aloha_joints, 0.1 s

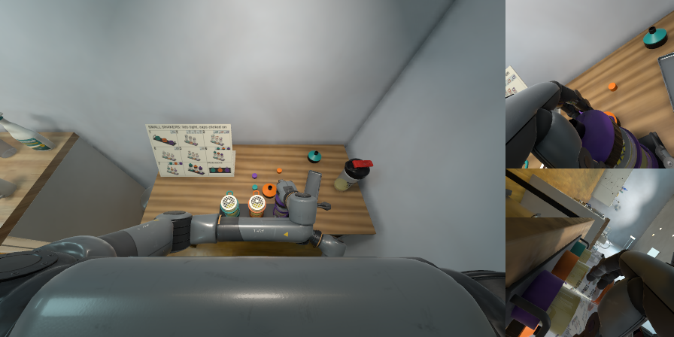R joints -21 25 -30 64 -34 60 -57, 341 -151 887, 92 37 -13, -38 93 0, 87, tips 17 -5 124, 28 98 125, 6 99 125, -17 99 121. L joints 28 4 -83 91 -9 -95 98, 379 -135 1004, 0 1 -100, -99 -16 0, 69, tips 17 -7 124, 28 -92 125, 6 -94 125, -14 -43 56. Torso joints 910. Base. Head 0 58. Camera 119 0 1651, 53 0 -85, 0 -100 0
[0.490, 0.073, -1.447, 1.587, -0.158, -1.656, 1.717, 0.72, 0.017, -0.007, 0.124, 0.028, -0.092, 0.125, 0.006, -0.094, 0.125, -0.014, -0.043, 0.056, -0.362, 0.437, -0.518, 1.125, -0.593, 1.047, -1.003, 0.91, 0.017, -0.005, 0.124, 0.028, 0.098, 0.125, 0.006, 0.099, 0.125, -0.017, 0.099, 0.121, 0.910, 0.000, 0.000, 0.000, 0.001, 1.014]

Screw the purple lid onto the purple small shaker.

[0.490, 0.072, -1.447, 1.587, -0.158, -1.657, 1.717, 0.57, 0.019, -0.039, 0.119, 0.027, -0.075, 0.125, 0.006, -0.076, 0.123, -0.013, -0.043, 0.056, -0.291, 0.406, -0.532, 1.067, -0.590, 1.029, -0.990, 0.91, 0.017, -0.005, 0.124, 0.028, 0.099, 0.125, 0.006, 0.099, 0.125, -0.018, 0.099, 0.121, 0.910, 0.000, 0.000, 0.000, 0.000, 1.013]
